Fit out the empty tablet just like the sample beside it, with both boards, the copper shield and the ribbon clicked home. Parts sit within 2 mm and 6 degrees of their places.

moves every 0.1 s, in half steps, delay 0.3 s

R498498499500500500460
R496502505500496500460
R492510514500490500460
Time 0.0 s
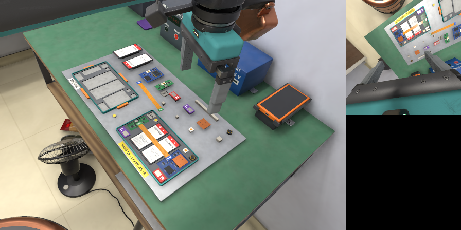C549 R518583335500600500463500593110

R486526535500476500460
R479542556500462500460
R470560581500446500480
R464572598500434500500
R459578609502424501500
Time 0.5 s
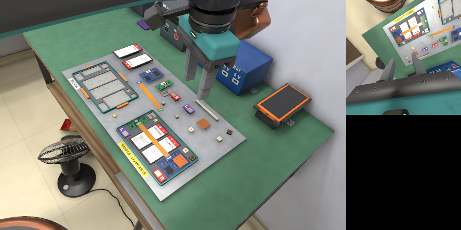C549 R516588341500600500450500586023

R457582616502420501500
R457580618503420500500
R454580619502420499500
R456578619502420499500
R456574618501418502500
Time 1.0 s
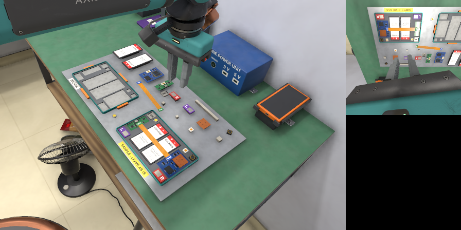C549 R507604364500600499412500547023

R457572619501418502500
R457570619500418502500
R456566618502420500500
R456562617502422500500
R459554609502426500500
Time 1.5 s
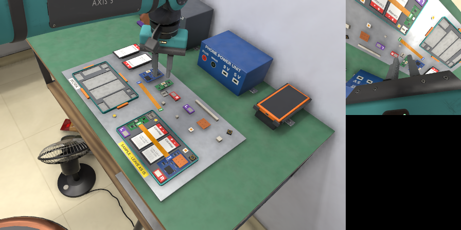C549 R498620390500600499401500490023

R465550598502434501500
R472542577501446503500
R480534555502462501500
R487522532502476501500
R492512514
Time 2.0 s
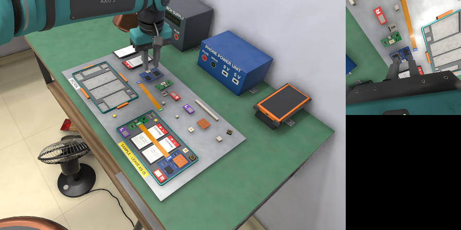C549 R491632411500600499417500444023

R498506503
R498500499
hold
hold
hold
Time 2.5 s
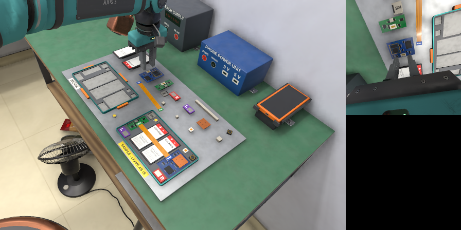C549 R490635414500600500422500438023

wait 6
R500494497
R498494496
hold
hold
hold
hold
R500504497
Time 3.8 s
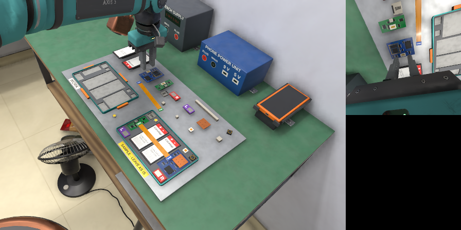C549 R490634414500600500421500438023

R498510496
R498518496
R498520496
R498518499
R498512499
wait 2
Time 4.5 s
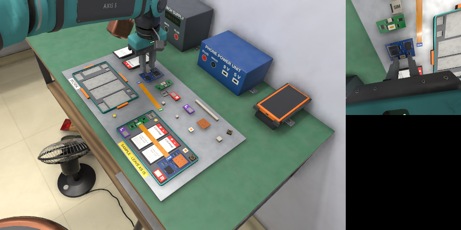C549 R490638414500600500421500438023

hold
R500496497500500500489
hold
hold
hold
hold
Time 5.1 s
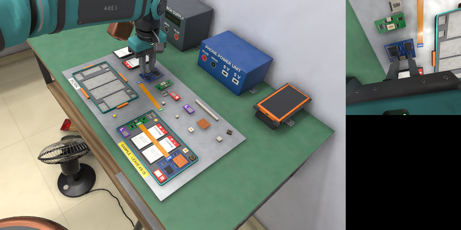C549 R490639414500600500421500438015

hold
R500500497500500500511
hold
hold
hold
R498490499
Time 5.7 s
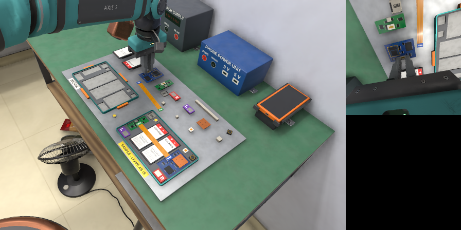C549 R490639414500600500421500438023

R498480499
R498470499
R498466496
R500474497
hold
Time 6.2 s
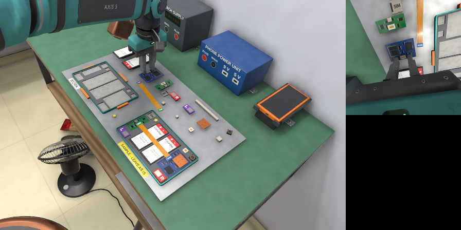C549 R490637414500600500421500438023

R498496499
R498502499
hold
hold
hold
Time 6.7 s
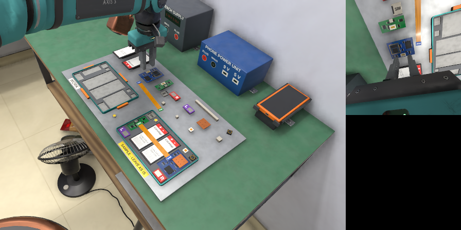C549 R490635414500600500421500438023

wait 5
R500504497
R500510497
R500518497
R500520497
R500516497
R498510496
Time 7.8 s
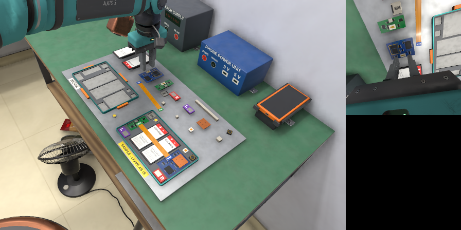C549 R490636414500600500421500438023

hold
hold
R498498499501498498500
R498498499501498498489
hold
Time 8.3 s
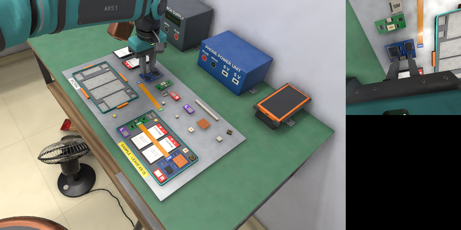C549 R490639413500600500421500438023

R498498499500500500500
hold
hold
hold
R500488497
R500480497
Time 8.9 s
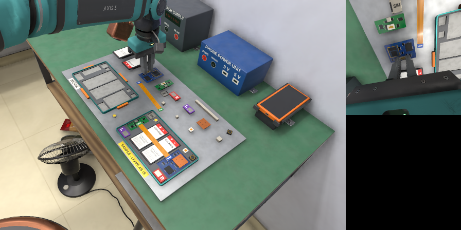C549 R490639414500600500422500438015

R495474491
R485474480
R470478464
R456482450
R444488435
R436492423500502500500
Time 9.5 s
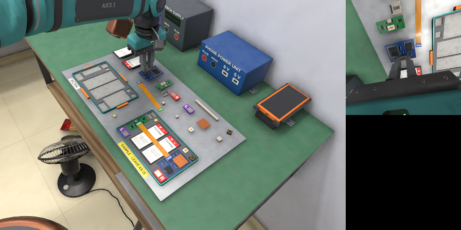C549 R488636412500600500422500438015

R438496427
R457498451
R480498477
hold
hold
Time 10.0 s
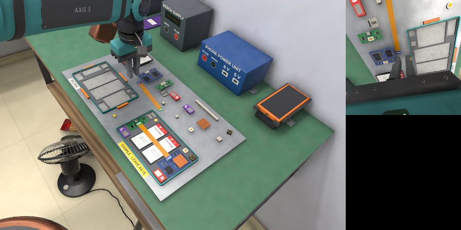C549 R477634399501600500421501438012

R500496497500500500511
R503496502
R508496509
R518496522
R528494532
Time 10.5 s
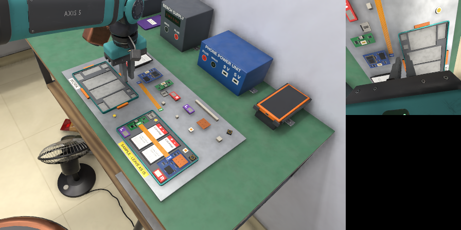C549 R476634397500600500421500438023

R540494544500498500500
R545494550
R545496550
R540498547502498501500
R530500534
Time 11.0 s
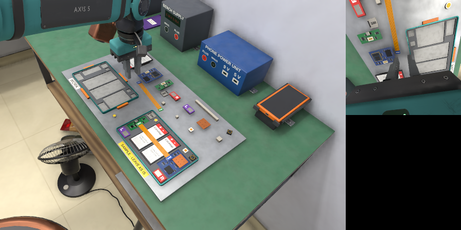C549 R481634403500600500422500438023

R521502522
R511502512501500498500
hold
hold
hold
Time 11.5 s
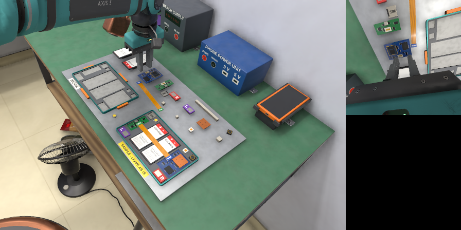C549 R488634412499600500422500437023

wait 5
R500504500
R502510501
R502518501
R500520500
R500516497
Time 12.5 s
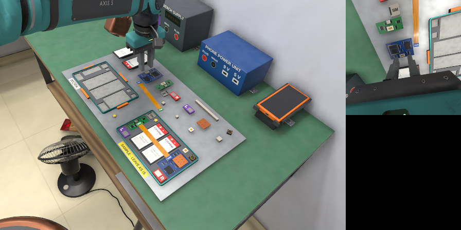C549 R489635412500600500422500437023

R500510497
hold
hold
R498498499
R498496499500500500489
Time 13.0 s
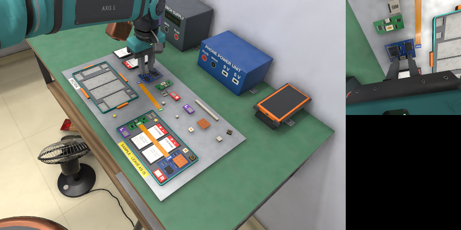C549 R489639413500600500422500437023

hold
hold
hold
hold
hold
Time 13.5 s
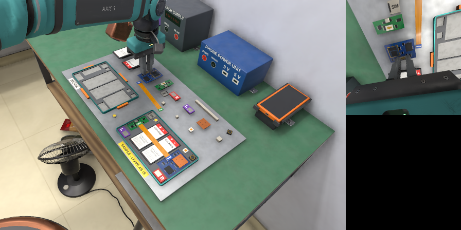C549 R489639413500600500422500437015

R500488497
R498480496
R492474491
R484476482
R471480466
R461484450
R446486436
R437492426
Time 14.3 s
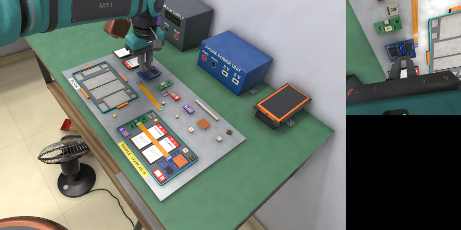C549 R486635410500600500422500437015

R432496419
R430498418500502500500
R436502423
R444506432
R457512448
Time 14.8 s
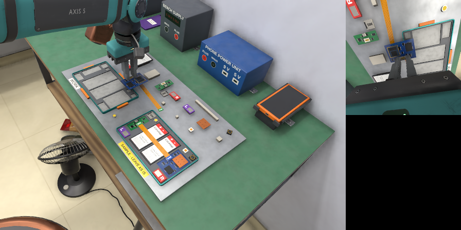C549 R473634394500600500422500438015

R469514462
R483512479
R492508491
hold
hold
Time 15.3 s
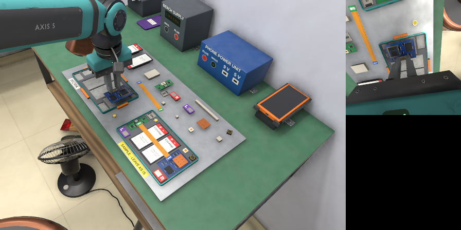C549 R466637385500600500422500438015

hold
hold
R500498497
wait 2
R498504496
R498510496
R497514498
R498512499
hold
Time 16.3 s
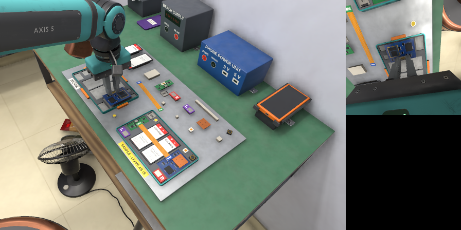C549 R465638385500600500422500438015

hold
hold
R500496497500500500506
hold
hold
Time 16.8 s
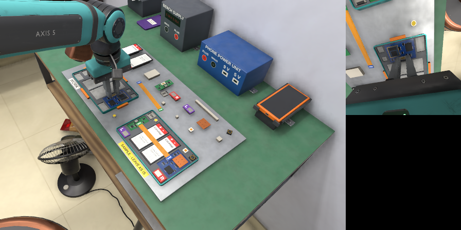C549 R465640385500600500422500438015

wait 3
R498490499
R501484496
R513484480
R524490463
R523500465
R515508478
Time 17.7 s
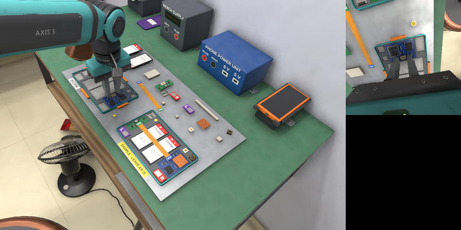C549 R466639385500600500422500438021

R503514492
R500520497
R500518497
R500520497
R498522499
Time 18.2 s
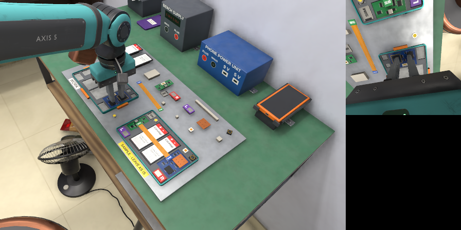C549 R469640381500600500422500438021

R500522497
hold
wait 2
R500502497
R500482497
R509472495
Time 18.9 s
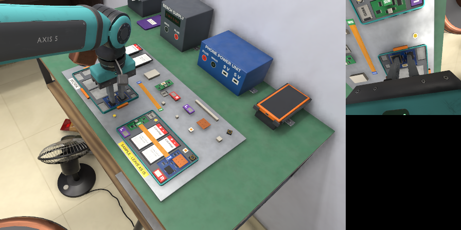C549 R469640381500600500422500438021

R523464490501500498515
R548466482
R571470475
R596480466
R611488460
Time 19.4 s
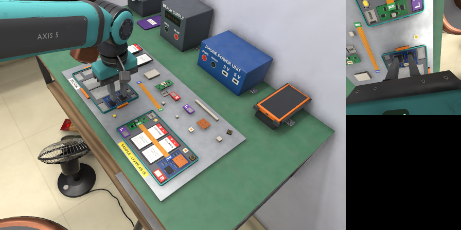C549 R474636379500600500422500438036

R620494458
R626498457
R627498456
R629498457
R627498456
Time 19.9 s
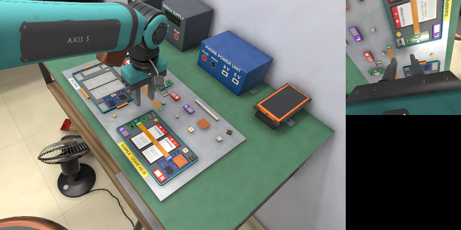C549 R498634371500600501422500438036

R623498458
R614498460
R600500465
R575502473
R552504480
